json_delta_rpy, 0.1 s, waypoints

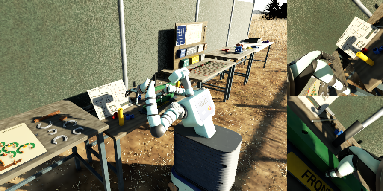R 599 -131 40, 3 1 -100, 100 1 3, 34, tips 13 17 107, 19 64 108, 2 63 110. L 381 465 340, 31 15 -94, -95 -4 -32, 81, tips 13 10 103, 18 -89 104, 3 -90 105. Base. Camera -477 1237 883, 63 -66 -41, -73 -69 -2

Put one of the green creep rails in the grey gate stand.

{"right": {"position": {"x": -1.0, "y": -0.1, "z": 2.2}, "rotation": {"roll": -0.4, "pitch": 0.2, "yaw": 0.0}, "grip": 0.25, "thumb": {"thumb_x": 1.1, "thumb_y": 31.2, "thumb_z": -8.2}, "index": {"index_x": -0.2, "index_y": -14.1, "index_z": -2.2}, "middle": {"middle_x": 1.1, "middle_y": -15.6, "middle_z": -4.3}}, "left": {"position": {"x": -0.7, "y": 0.0, "z": 0.4}}, "base": {"forward": -0.6, "left": 0.6, "turn_left": 0.0}}
